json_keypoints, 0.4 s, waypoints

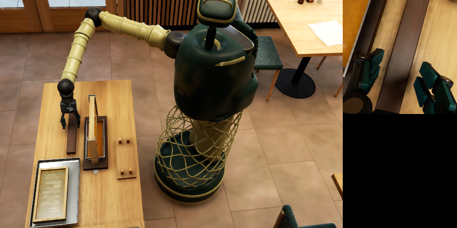R 732 -310 58, 18 32 -93, 87 -50 0, 66. Base. Camera 1121 913 1622, -44 -47 -77, -78 62 7
{"arm": {"points": [710.1, -349.1, 169.1, 695.0, -288.7, 57.9, 769.4, -331.6, 57.7]}, "base": [0.0, 0.0, 0.000]}

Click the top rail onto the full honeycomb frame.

{"arm": {"points": [710.6, -350.0, 144.6, 698.2, -291.2, 33.3, 767.4, -331.1, 33.2]}}
